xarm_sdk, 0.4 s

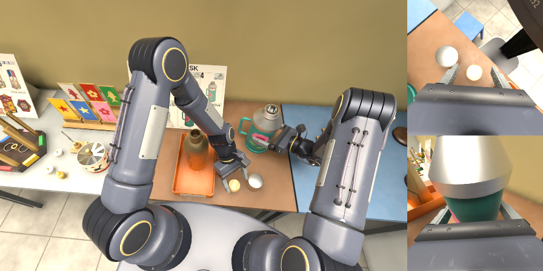R 539 -125 105, 45 85 -27, 88 -47 0, 103. L 303 -50 76, -35 -39 -85, -75 67 0, 77. Base. Head 13 58. Camera 41 15 798, 52 12 -85, 22 -97 0
right.set_servo_cartesian([539.4, -125.3, 105.3, -179.6, -74.3, 61.7])
right.set_gripper_position(799)
left.set_servo_cartesian([303.0, -50.3, 76.0, -180.0, -31.7, -131.8])
left.set_gripper_position(591)
base.move(0.0, 0.0, 0.0)
head.move(12.9, 58.0)

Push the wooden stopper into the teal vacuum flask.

right.set_servo_cartesian([539.1, -125.3, 105.0, -179.7, -74.1, 61.9])
right.set_gripper_position(722)
left.set_servo_cartesian([303.4, -51.3, 40.8, -180.0, -31.8, -131.9])
left.set_gripper_position(553)
base.move(0.1, -0.1, 0.0)
head.move(12.8, 57.8)
